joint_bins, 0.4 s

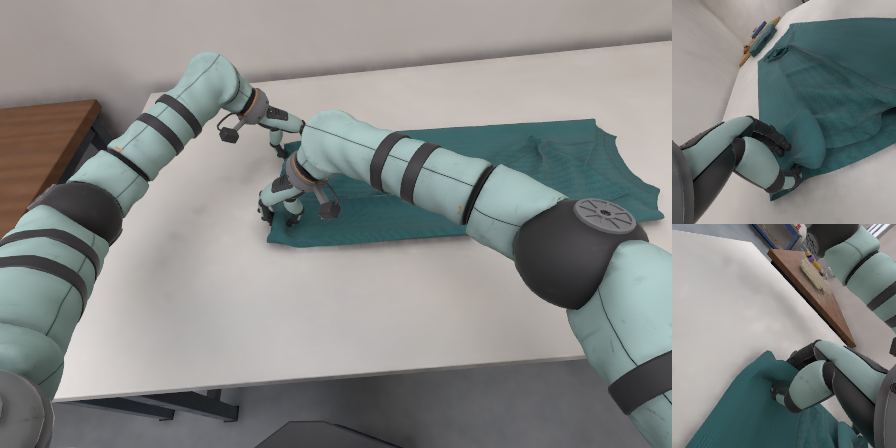R joints 96 -1 -73 50 118 -63 -23, 469 242 813, 0 0 -100, -19 98 0, 8, tips 14 33 100, 18 51 103, 4 56 103. L joints 59 53 -28 67 113 -84 -24, 634 292 815, 0 -1 -100, -51 86 -1, 27, tips 13 -22 103, 18 -61 105, 3 -62 105. Torso joints 165. Base. Head 18 42. Camera 189 28 1268, 53 23 -81, 30 -95 -7

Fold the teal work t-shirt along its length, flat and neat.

126 131 128 132 127 129 128 41 127 124 130 128 130 129 128 127 129 130 126 127 125 126 128 128 0 129 117 124 127 137 125 128 136 126 128 128 128 128 128 128
